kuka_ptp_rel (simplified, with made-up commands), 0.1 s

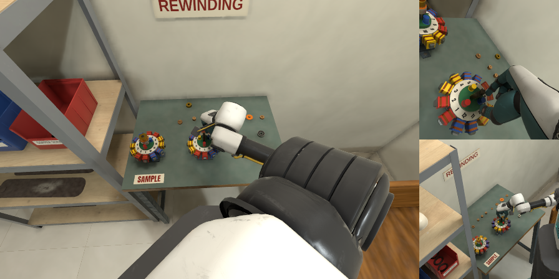R joints -22 40 128 13 -70 43, 352 -362 931, 0 0 -100, 96 -29 0, 9, tips 15 29 124, 15 64 126, 7 43 73, -10 40 66, -22 39 59. Torso joints 436. Base. Head -45 55. Camera 41 -56 1528, 40 -40 -82, -71 -71 0

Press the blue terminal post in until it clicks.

GRIP(9.6)
